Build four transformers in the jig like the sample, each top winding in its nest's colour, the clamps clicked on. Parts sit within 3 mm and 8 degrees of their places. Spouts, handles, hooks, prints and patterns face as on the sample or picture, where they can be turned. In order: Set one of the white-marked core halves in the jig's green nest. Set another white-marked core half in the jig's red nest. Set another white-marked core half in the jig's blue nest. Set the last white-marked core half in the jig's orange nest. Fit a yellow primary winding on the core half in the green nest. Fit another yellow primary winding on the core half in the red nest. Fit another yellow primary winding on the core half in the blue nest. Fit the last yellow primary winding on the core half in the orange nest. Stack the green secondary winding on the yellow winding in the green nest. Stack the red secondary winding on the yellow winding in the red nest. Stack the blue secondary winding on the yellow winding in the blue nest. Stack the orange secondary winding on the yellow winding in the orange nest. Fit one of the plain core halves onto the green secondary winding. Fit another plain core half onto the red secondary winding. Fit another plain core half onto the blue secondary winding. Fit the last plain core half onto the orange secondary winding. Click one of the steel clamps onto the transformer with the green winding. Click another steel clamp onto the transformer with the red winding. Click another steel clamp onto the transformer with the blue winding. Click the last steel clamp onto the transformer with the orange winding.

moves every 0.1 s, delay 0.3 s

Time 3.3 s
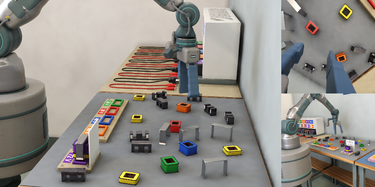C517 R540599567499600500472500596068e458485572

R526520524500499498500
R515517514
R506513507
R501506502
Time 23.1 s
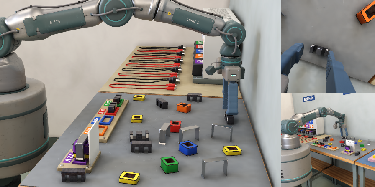C517 R575616567500600500502500600068e482530571

R498498498
hold
hold
R498499501500500500472
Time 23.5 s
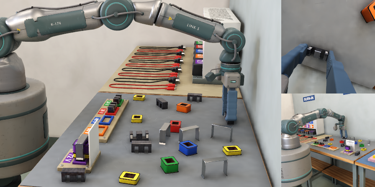C517 R575619567500600500502500600058e482532571

hold
hold
hold
R498496501
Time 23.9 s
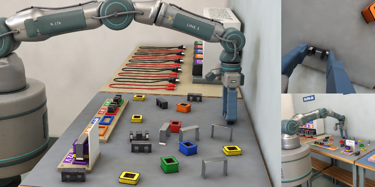C517 R575619567500600500502500600058e482532571

R498488501
R495478500
R483469499
R467466498500501500500
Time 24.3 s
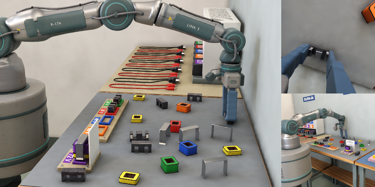C517 R575619567500600500502500600054e482531571

R452471498500502500500
R443482497500502500500
R438493497500502501500
R437497496500502501500
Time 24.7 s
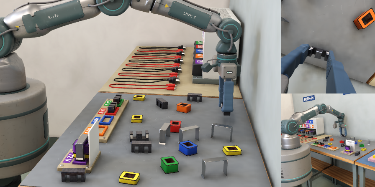C517 R569609566500600500503500600054e477516571

R437499496500502501500
R437499496500502501500
R437499496500502501500
R438498497500502501500
